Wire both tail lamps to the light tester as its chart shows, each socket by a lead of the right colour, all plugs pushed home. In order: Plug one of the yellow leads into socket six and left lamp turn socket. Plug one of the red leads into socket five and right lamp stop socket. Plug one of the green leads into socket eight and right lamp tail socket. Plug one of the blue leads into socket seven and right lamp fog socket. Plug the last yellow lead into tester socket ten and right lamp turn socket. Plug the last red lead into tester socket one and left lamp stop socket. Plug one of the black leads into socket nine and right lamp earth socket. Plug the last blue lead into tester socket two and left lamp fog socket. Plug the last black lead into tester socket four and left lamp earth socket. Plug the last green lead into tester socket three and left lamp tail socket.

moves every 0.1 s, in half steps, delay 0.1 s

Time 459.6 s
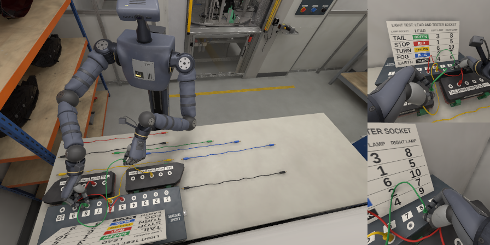C553 R407700284547579460436499423000t515536624i516558626m507544566r490542559l478540554e365656395 L445682326442580485474500597001t514465625i516442626m506455563r490457557l478458551e521693393

R497484503t499495500r500499506
R493480506498500500500t500497500m500500502r500500502
R486470509t500499500m500500501r500500502l500500501e477482505 L494500499
R482460512500500502500r500500501l500500501 L487502495
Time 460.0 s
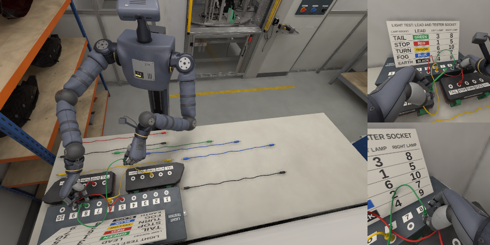C553 R406697285547579460436499423007t515531624i515563626m506543573r490540565l479539559e364655396 L445681326442580485474500597001t514465625i516442626m506455563r490457557l478458551e521693393

R479454517504498507500i500499500 L470504484e487488487
R480458519505494513500 L452508472e483474471
R478462519506492519500 L431512460e474464459
R476468520509492522500 L418514455t501489497i502512496e468452450
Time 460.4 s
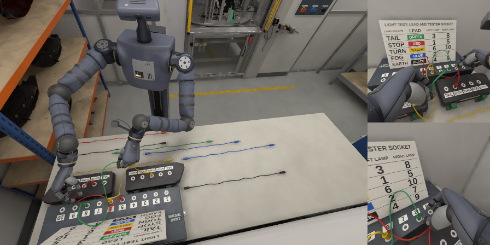C553 R401687289542583463438496422007t515531624i515562626m506543574r490540566l479539560e358649397 L437683322442580485474500597001t514465625i516442626m506455563r490457557l478458551e518690390

R470472521510492526500 L425516458t501487496i502514495r500500499e470454458
R467478526511490528500 L440518464t501485495i503515494e466470475
R464482531511488530500 L464520476t502484494i503517493m500500499
R461486536511488530500 L480522484t502482494i503518493l500500499
